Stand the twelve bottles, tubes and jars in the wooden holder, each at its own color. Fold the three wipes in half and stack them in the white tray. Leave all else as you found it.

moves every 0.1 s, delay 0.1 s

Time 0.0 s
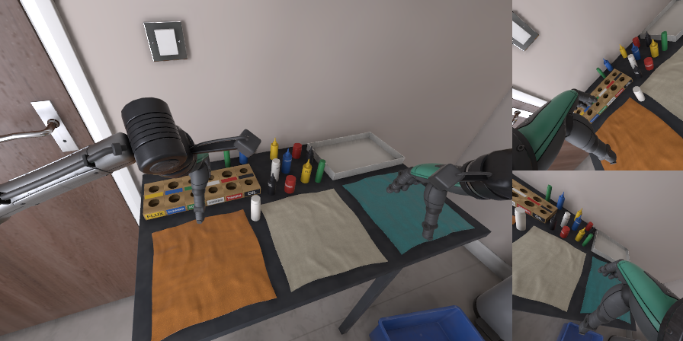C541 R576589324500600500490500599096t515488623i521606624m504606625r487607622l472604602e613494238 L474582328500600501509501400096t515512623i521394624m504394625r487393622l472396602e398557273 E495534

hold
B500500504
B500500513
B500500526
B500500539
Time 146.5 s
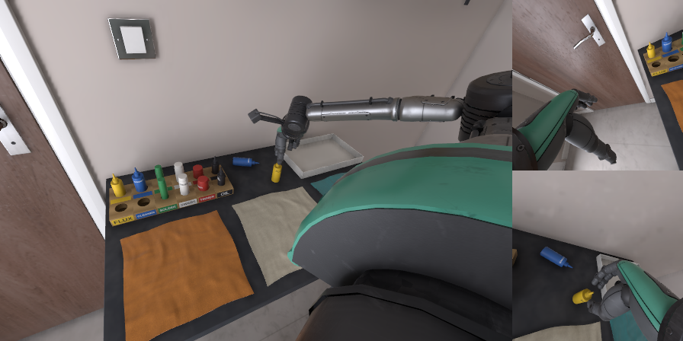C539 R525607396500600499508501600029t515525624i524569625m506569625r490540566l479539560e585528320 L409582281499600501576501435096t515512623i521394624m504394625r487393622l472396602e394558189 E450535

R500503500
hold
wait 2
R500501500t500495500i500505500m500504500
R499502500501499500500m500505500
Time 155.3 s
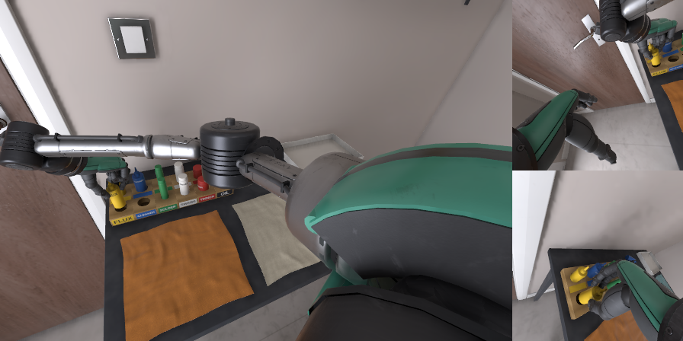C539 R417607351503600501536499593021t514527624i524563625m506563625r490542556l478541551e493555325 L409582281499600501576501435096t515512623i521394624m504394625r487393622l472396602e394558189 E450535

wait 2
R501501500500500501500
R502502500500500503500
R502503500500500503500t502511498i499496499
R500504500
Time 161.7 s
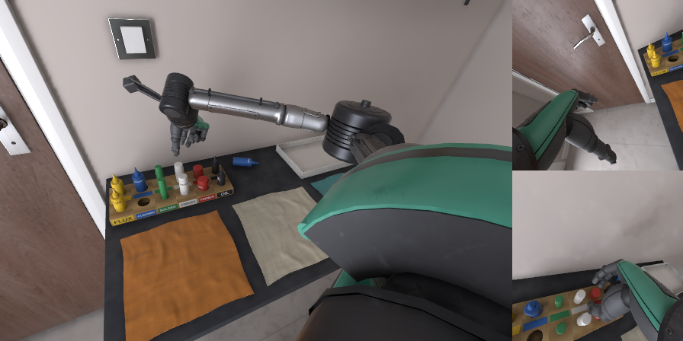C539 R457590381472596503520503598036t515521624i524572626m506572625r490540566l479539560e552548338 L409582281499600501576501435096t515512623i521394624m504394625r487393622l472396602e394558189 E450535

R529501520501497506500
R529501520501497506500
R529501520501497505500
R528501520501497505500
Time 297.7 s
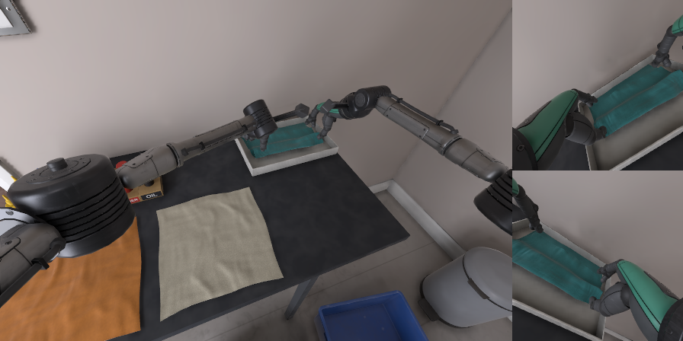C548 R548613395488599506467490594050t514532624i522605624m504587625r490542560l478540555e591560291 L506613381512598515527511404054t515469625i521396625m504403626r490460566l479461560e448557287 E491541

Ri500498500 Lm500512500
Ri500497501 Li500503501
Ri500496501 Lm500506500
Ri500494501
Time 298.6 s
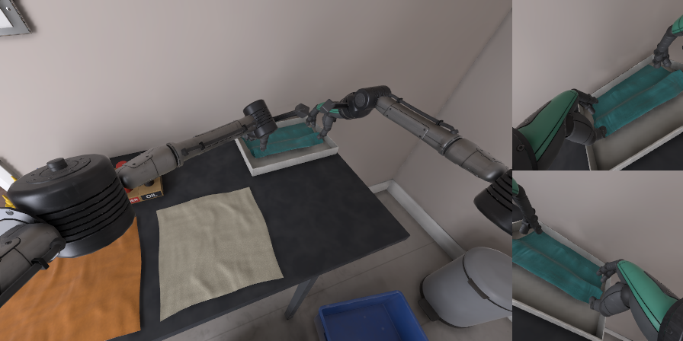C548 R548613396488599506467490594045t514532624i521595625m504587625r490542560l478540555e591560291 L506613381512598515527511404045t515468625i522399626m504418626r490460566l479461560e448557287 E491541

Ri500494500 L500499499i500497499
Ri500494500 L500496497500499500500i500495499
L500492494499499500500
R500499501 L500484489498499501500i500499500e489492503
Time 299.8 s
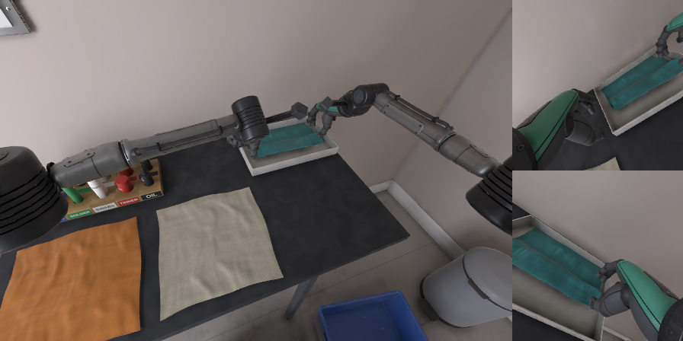C548 R548614397490599504466493594041t514532624i521588625m504587625r490542560l478540555e588559293 L496603359509599511530508405045t515468625i522398625m504418626r490460566l479461560e425554286 E491541

R500500504499500499500 L481500471498500501500i500504501
R501501504498500499500 L482500471498500501500
R501502504 L482500471498499501500i500501500
R501503504499500499500 L482500471i500501500
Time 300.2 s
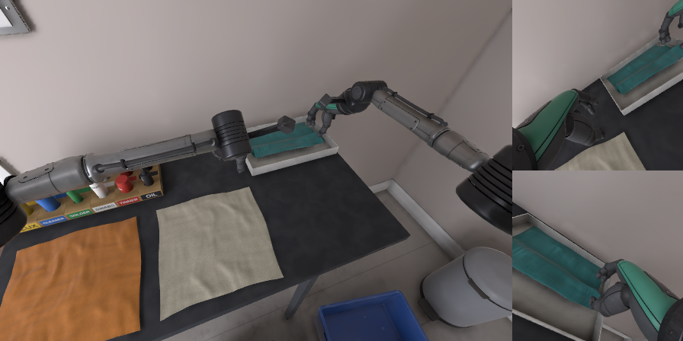C548 R549614399491600502466495594041t514532624i521588625m504587625r490542560l478540555e585559295 L489603347507599509531506405043t515468625i522402626m504418626r490460566l479461560e414555281 E491541

R500504503499500499500 L482500471498500501500i500502500e477498488
R500504502 L482500471498500501500e478497488
R500504502 L482500471498500501500i500503500e479498487
R500505501 L482501471498499501500i500503500e479499486
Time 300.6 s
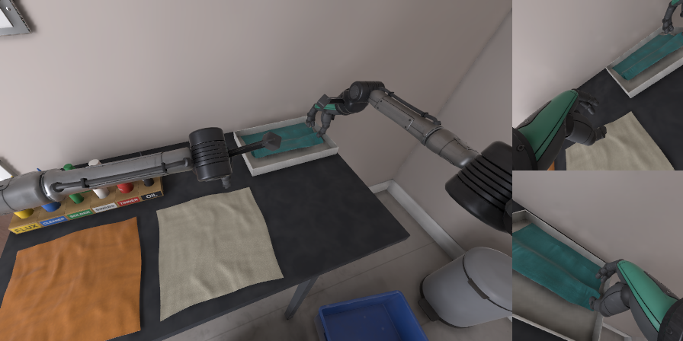C548 R549616400492600501466496594041t514532624i521588625m504587625r490542560l478540555e582559296 L480603333506600507531505405041t515468625i521405626m504418626r490460566l479461560e404555276 E491541

R500505500 L482500471498499501500i500503500
R501505499 L482501471i500504500
R500504500 L482501472498500501500i500504500
R500503500 L481503472i500504500
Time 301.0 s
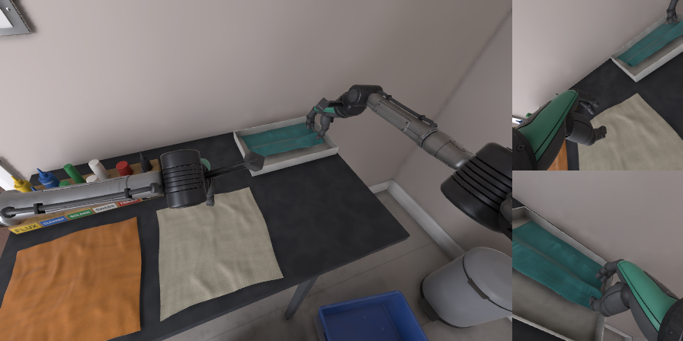C548 R549618400492600501466496594041t514532624i521588625m504587625r490542560l478540555e581560297 L473604322505600505532504405039t515468625i521410626m504418626r490460566l479461560e396555269 E491541

R500503500500500499500 L481505473i500503500
R500503500 L481508473i500503500
R500502500500500500500 L481509474
R500502500 L481510474i500502499e482496477
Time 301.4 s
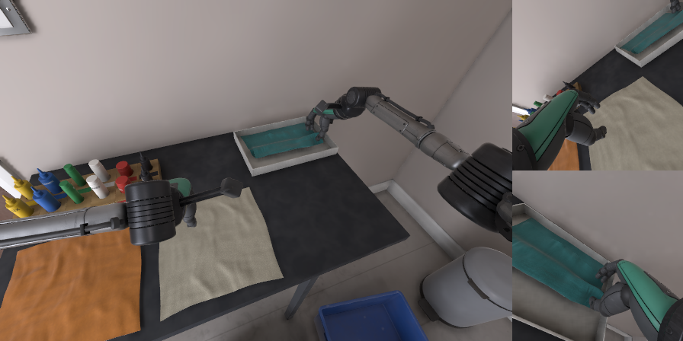C548 R549620401493600501466497594041t514532624i521588625m504587625r490542560l478540555e580560297 L465607311505600505532503405037t515468625i521413626m504418626r490460566l479461560e388555260 E491541

L481511475i500502499
R500501500 L482511476
L483511477
L487508483
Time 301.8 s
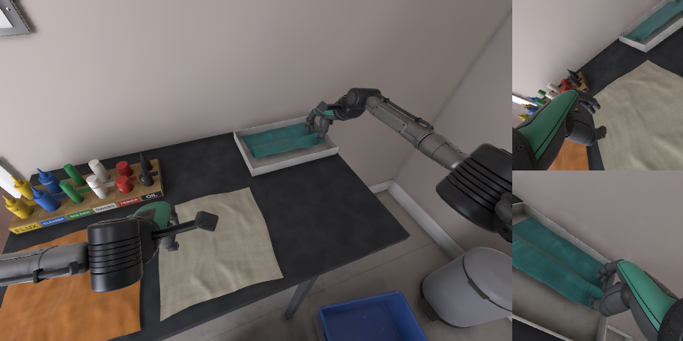C548 R549621401492600501466497594041t514532624i521588625m504587625r490542560l478540555e580560297 L457612301505600505532503405036t515468625i521415625m504418626r490460566l479461560e381554249 E491541

R500500499 L492505489
L497502495
R500500500
hold
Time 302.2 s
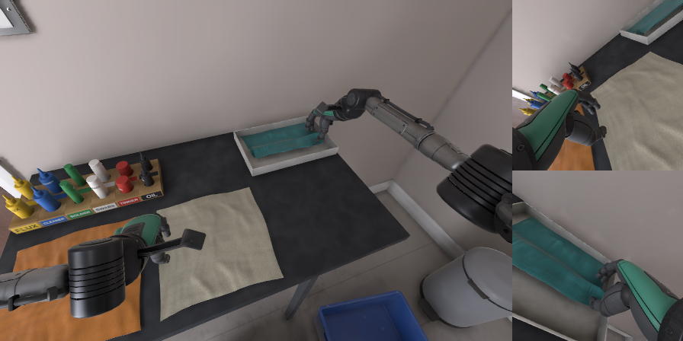C548 R549621400492600501466497594041t514532624i521588625m504587625r490542560l478540555e580560297 L455613298505600505532503405036t515468625i521415625m504418626r490460566l479461560e379553246 E491541

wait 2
R500501500
R500502500
R500502500
R500502500
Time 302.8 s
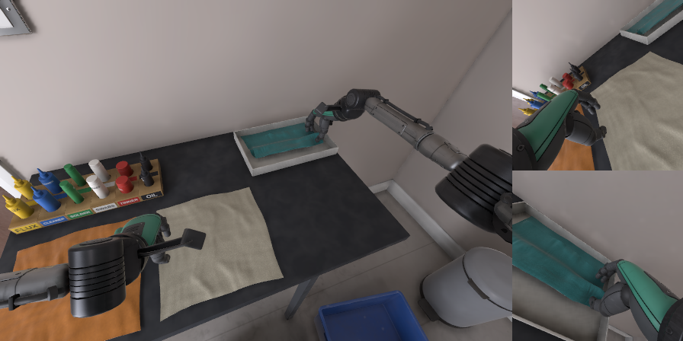C548 R549621400492600501466497594041t514532624i521588625m504587625r490542560l478540555e579561297 L455613298505600505532503405036t515468625i521415625m504418626r490460566l479461560e379554246 E491541

R500502500
R500502499
R500502499
R500502500
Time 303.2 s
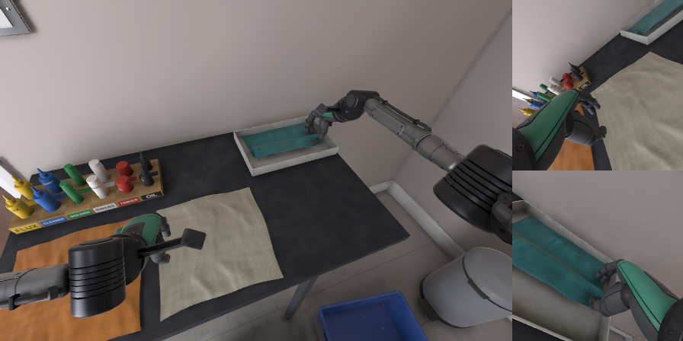C548 R549622400492600501466497594041t514532624i521588625m504587625r490542560l478540555e579561297 L455613298505600505532503405036t515468625i521415625m504418626r490460566l479461560e379553246 E491541

R500503500
hold
hold
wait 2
Ri499499501m500513500
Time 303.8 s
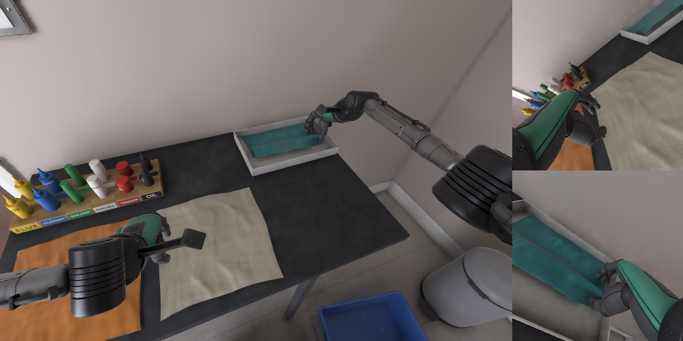C548 R549622401492600501466497594041t514532624i521588625m504587625r490542560l478540555e579561297 L455613298505600505532503405036t515468625i521415625m504418626r490460566l479461560e379554246 E491541

Ri500504500
Ri500505500m500513499
Ri500506500m500509500
hold
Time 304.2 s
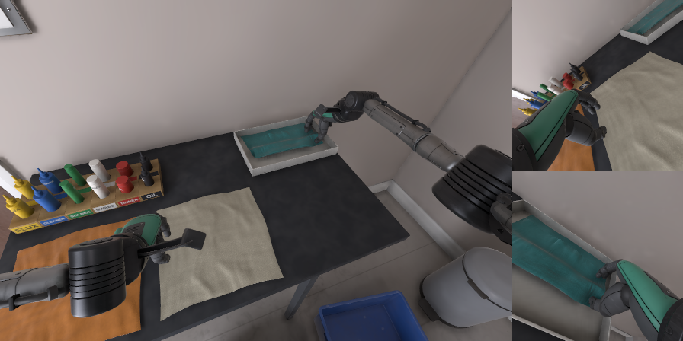C548 R549622401492600501466497594051t514532624i521593626m504602625r490542560l478540555e579561297 L455613298505600505532503405036t515468625i521415625m504418626r490460566l479461560e379554246 E491541

Ri500504500m500504500
Ri500504499m500502500
Ri500504499
hold
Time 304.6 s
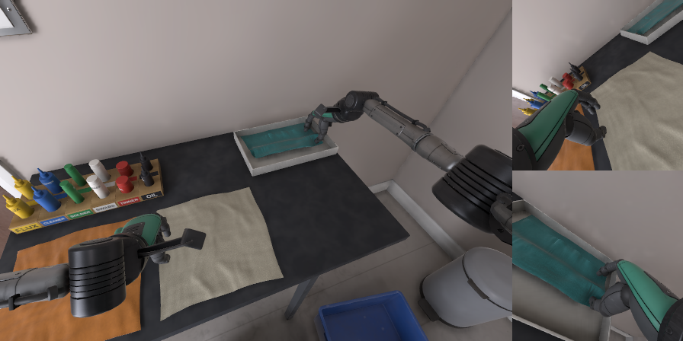C548 R549622401492600501466497594056t514532624i521598625m504606625r490542560l478540555e579561297 L455613298505600505532503405036t515468625i521415625m504418626r490460566l479461560e379554246 E491541

Ri500501500
hold
Ri500501500
hold
R500502500499500499500i500501500
R500501500498500499500i500501500
R500500501497500499500i500502500
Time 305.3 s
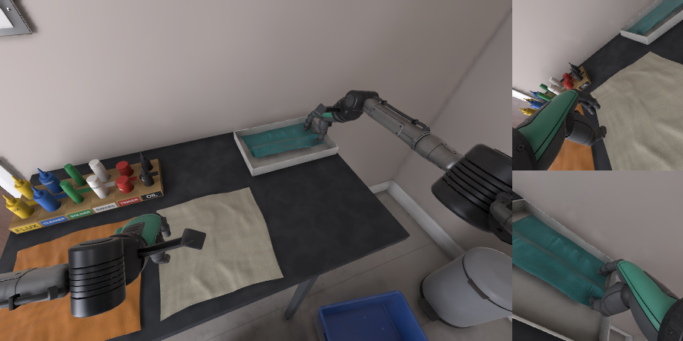C548 R549622401493600499466498594057t514532624i521600625m504607625r490542560l478540555e578561298 L455613298505600505532503405036t515468625i521415625m504418626r490460566l479461560e379554246 E491541

R500499501497500499500
R500500500i500502499
R500501500i500503499
R499502501
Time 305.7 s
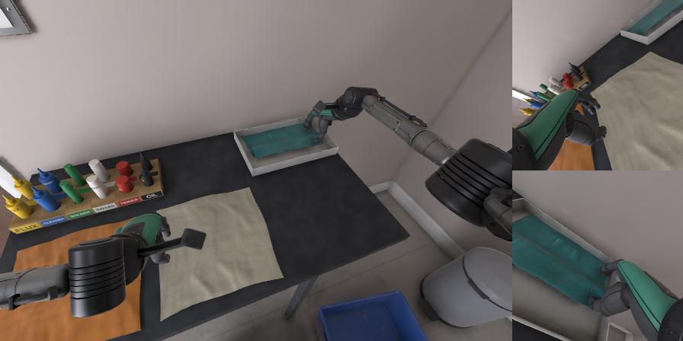C548 R549622401494600497466501594059t514532624i521604624m504607625r490542560l478540555e576560299 L455613298505600505532503405036t515468625i521415625m504418626r490460566l479461560e379554246 E491541

R499501503i500500501
R498501505i500500501
R498501506i500502499
R498501506i501504498
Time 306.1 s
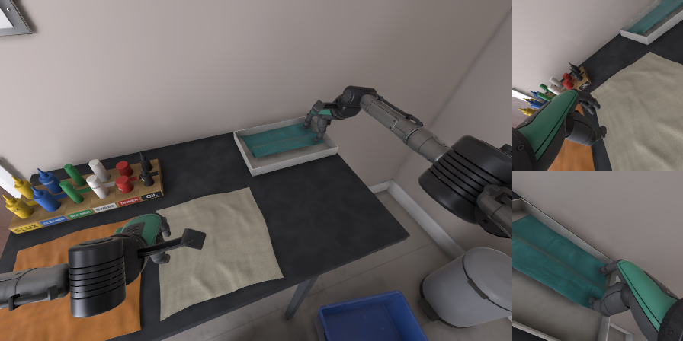C548 R548622403494600497466501594059t514531624i521604625m504606625r490542560l478540555e572559300 L455613298505600505532503405036t515468625i521415625m504418626r490460566l479461560e379554246 E491541

R498501505
R497500504
R498501504
hold
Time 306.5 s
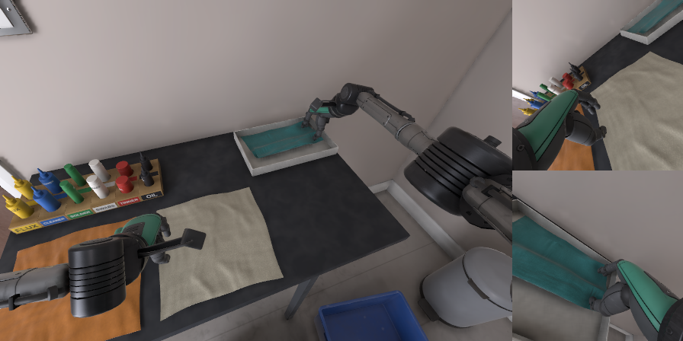C548 R547622405494600497466501594059t514531624i521604625m504606625r490542560l478540555e567557302 L455613298505600505532503405036t515468625i521415625m504418626r490460566l479461560e379554246 E491541

hold
hold
hold
hold
R501500497
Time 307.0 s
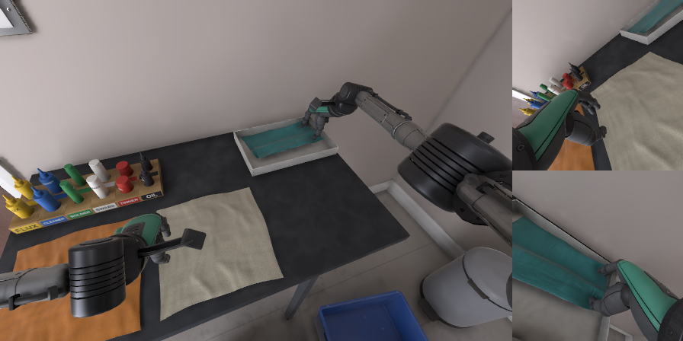C548 R547622405494600497466501594059t514531624i521604625m504606625r490542560l478540555e566556303 L455613298505600505532503405036t515468625i521415625m504418626r490460566l479461560e379554246 E491541

R501500495
R502501493
R502501492
R503501492
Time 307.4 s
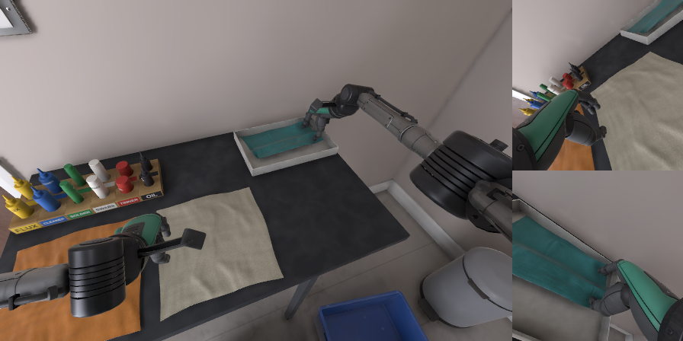C548 R548622402494600497466501594060t514531624i521604625m504608625r490542560l478540555e572559300 L455613298505600505532503405036t515468625i521415625m504418626r490460566l479461560e379554246 E491541

R502500492
R502500493
R502501495
R501501497
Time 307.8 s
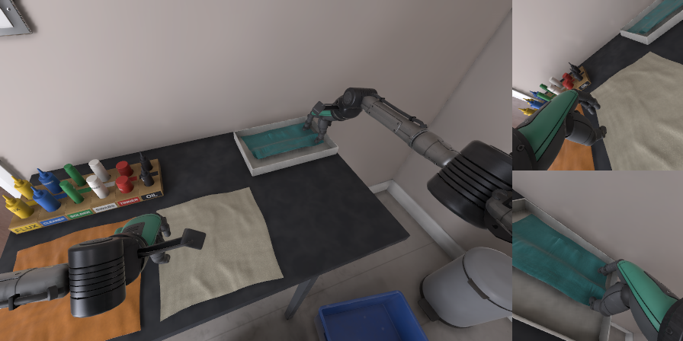C548 R549622400494600497466501594060t514531624i521604625m504608625r490542560l478540555e578560298 L455613298505600505532503405036t515468625i521415625m504418626r490460566l479461560e379553246 E491541

hold
hold
R500499500500500500500
R500496500
R500492500501500501500
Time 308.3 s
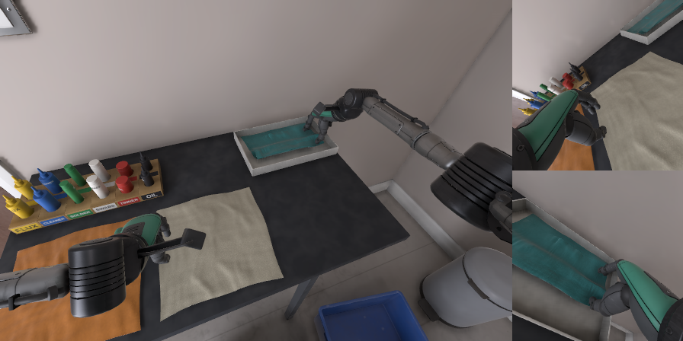C548 R549622399494600497466500594060t514531624i522604625m504608625r490542560l478540555e579560297 L455613298505600505532503405036t515468625i521415625m504418626r490460566l479461560e379554246 E491541

R500485500502500501500
R501481499503500502500
R500482499
R500491499501500501500
